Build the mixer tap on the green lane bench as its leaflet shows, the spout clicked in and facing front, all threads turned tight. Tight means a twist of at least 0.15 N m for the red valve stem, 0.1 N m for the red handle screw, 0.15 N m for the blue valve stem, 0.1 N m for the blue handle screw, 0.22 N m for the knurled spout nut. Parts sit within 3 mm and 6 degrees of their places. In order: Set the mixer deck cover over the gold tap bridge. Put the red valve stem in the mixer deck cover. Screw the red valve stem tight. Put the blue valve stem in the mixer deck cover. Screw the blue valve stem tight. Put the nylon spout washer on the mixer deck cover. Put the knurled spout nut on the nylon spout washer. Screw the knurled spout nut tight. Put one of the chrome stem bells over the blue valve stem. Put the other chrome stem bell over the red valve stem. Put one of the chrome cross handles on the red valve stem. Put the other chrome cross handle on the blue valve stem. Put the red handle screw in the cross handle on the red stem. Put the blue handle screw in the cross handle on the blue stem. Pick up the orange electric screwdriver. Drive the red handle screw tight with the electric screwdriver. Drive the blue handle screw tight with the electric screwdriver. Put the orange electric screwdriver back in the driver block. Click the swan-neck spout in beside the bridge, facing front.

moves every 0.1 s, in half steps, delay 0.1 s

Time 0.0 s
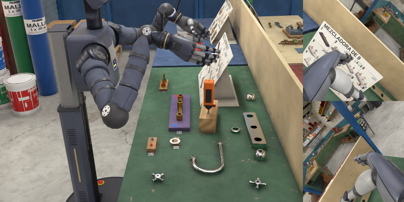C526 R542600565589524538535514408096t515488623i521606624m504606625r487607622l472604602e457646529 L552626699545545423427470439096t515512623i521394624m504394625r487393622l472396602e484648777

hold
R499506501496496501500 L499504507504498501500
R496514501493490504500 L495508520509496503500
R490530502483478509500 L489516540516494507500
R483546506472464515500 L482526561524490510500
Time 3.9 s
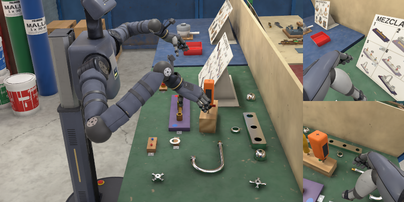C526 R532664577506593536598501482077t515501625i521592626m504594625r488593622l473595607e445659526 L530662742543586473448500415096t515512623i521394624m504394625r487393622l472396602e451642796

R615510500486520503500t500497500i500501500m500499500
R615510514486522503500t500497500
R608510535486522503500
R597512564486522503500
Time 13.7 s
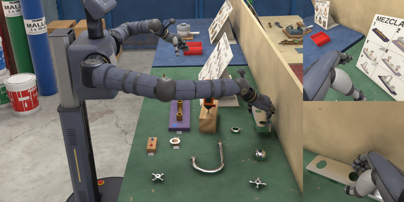C526 R604691610503588547600500493051t515513624i521578625m504579625r487579621l473579609e502640565 L531662742542587473447500415096t515512623i521394624m504394625r487393622l472396602e451641796

R480404506e490442479
R476378510e490432482
R473370510499500501500e487432487
R475360512t501523496e486430495
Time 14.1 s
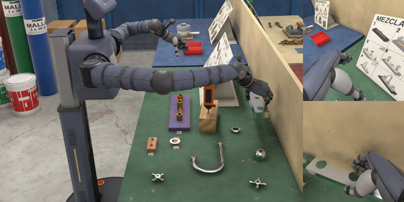C526 R601672611504588547600500493051t515513624i521578625m504579625r487579621l473579609e499629561 L531662742542587473447499415096t515512623i521394624m504394625r487393622l472396602e451642796

R472364512e483434497
R465374516e483438497
R455388518499500501500
R434418528
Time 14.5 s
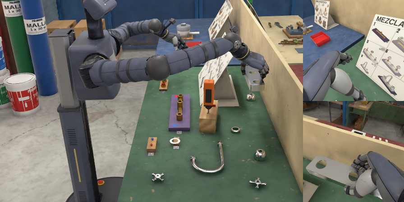C526 R595643614504589546600500492051t515513624i521578625m504579625r487579621l473579609e496615560 L531662742543586473447500415096t515512623i521394624m504394625r487393622l472396602e451642796

R413446538
R392474545500502500500e451468455
R379488550e449468458
R372498554499500501500e453472465
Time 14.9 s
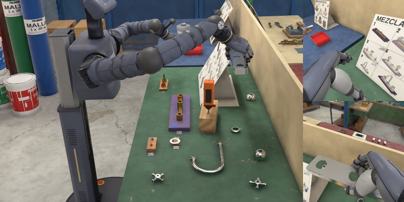C526 R577631622504589545600500491051t515513624i521578625m504579625r487579621l473579609e488606553 L531662742542587473447499415096t515512623i521394624m504394625r487393622l472396602e451642796

R373498555e461476474
R375500557e467476482
R378504554e472476489
R392518545499500501500e482482496
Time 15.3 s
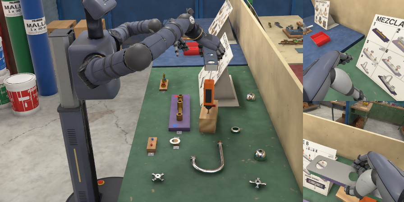C526 R550631634505589545600500491051t515513624i521578625m504579625r487579621l473579609e478600547 L531662742542586473447500415096t515512623i521394624m504394625r487393622l472396602e451642796

R410534538e492490500
R437560528e503504500 L500500500
R459580519e511514500
R472592512e518524501
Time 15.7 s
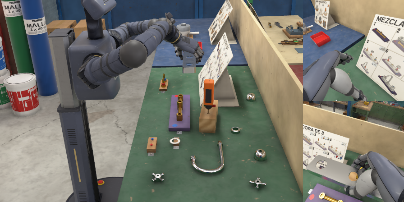C526 R531638642505590544600499490051t515513624i521578625m504579625r487579621l473579609e476598547 L530662742543586473447500415096t515512623i521394624m504394625r487393622l472396602e451642796

R476596510e524532504
R477596509e528538508
R477596509e531542511
R477596509e534548514
